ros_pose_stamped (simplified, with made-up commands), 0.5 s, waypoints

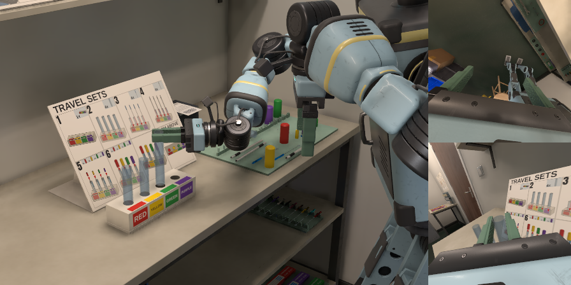R 617 -74 204, 99 14 -1, 14 -99 0, 24. L 280 324 381, 0 0 -100, 0 -100 0, 110. Base. Camera 385 1348 807, 5 -92 -40, -100 -6 1
right_pose: {position: {x: 0.6170, y: -0.0740, z: 0.2042}, orientation: {x: -0.707, y: -0.047, z: -0.704, w: 0.049}}
right_gripper: {position: 0.0243}
left_pose: {position: {x: 0.2800, y: 0.3241, z: 0.3810}, orientation: {x: -1.000, y: 0.000, z: 0.000, w: 0.001}}
left_gripper: {position: 0.1100}
base: {forward: 0.0000, left: 0.0000, turn_left: 0.000}

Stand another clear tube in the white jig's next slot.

right_pose: {position: {x: 0.6171, y: -0.0740, z: 0.1939}, orientation: {x: -0.708, y: -0.048, z: -0.703, w: 0.049}}
right_gripper: {position: 0.0209}
left_pose: {position: {x: 0.2798, y: 0.3237, z: 0.3811}, orientation: {x: -1.000, y: 0.000, z: 0.000, w: 0.000}}
base: {forward: -0.0002, left: -0.0002, turn_left: 0.000}
